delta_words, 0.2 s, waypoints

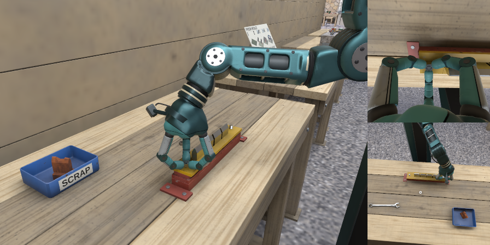R 8 342 536, 1 100 0, 87 -1 49, 14, tips 0 -15 136, 14 8 136, -13 7 136. Base. Camera 389, 0 40 92, 100 -1 0

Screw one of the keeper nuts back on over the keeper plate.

R right 0 ccw 13 open 4t500498500i502501500m498501500 B499500500
